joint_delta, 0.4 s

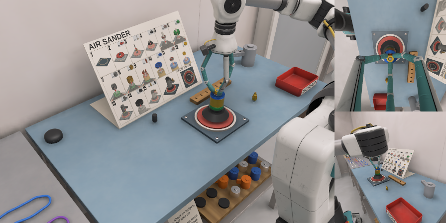R joints 103 53 -82 112 -80 101 -90, 445 -172 131, 0 0 -100, 87 -49 0, 17, tips 0 -14 200, 13 7 200, -14 8 199. Torso joints 282. Base. Camera -89 494 705, 60 -51 -62, -65 -76 -1

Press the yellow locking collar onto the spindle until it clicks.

R500500501502500500502505t500497500i503502501m497502500 B500500500
